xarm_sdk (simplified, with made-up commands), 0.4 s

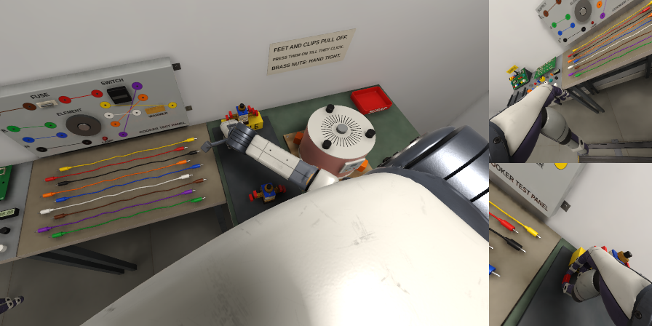R 548 -267 809, 10 -3 -99, 95 -28 11, 5, tips 15 32 124, 16 61 125, 7 44 68, -10 41 60, -21 40 55. L 319 380 932, 0 0 -100, -100 0 0, 96, tips 15 12 123, 21 -106 124, 4 -106 125, -13 -107 122, -28 -104 102. Base. Head -34 60. Camera 105 -37 1526, 41 -28 -87, -56 -83 0
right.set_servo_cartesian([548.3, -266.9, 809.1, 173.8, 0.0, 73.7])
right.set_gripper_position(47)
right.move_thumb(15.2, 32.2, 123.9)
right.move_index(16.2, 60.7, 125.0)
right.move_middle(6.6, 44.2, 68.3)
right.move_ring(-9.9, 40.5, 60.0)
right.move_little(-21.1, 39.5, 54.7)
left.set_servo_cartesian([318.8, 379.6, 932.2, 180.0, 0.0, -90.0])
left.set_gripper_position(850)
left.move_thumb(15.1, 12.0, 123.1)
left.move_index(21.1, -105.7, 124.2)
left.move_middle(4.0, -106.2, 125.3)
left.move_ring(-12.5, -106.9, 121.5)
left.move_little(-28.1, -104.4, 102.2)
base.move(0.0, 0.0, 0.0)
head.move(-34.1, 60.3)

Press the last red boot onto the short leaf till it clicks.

right.set_servo_cartesian([504.5, -270.8, 829.9, 173.9, 0.0, 73.2])
right.set_gripper_position(0)
right.move_thumb(17.1, 50.0, 118.3)
right.move_index(18.6, 43.4, 118.7)
right.move_middle(6.6, 44.3, 64.8)
right.move_ring(-10.3, 41.1, 57.3)
right.move_little(-21.3, 40.8, 51.8)
left.set_servo_cartesian([319.0, 379.7, 931.9, 180.0, 0.0, -90.0])
base.move(0.0, -0.1, 0.0)
head.move(-34.2, 60.2)
